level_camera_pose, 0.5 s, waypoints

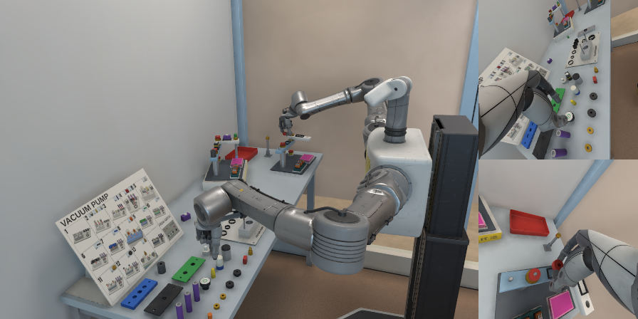R 216 626 1938, -1 100 1, -42 -1 91, 10, tips 17 32 122, 18 69 123, 7 48 68, -12 46 60. L -110 651 945, 0 100 0, 31 0 -95, 18, tips 15 -27 134, 17 -75 135, 7 -47 80, -11 -44 71. Base. Camera 1583, -2 36 93, 100 5 0
R554656735499600501458499591010t500500500i500500500m500500500r500500500 L472663486500600500531500405018t500500500i500500500m500500500r500500500 B500500500

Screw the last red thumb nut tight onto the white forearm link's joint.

R565654754499600502472498596000t500507499i501492497 Li500500501
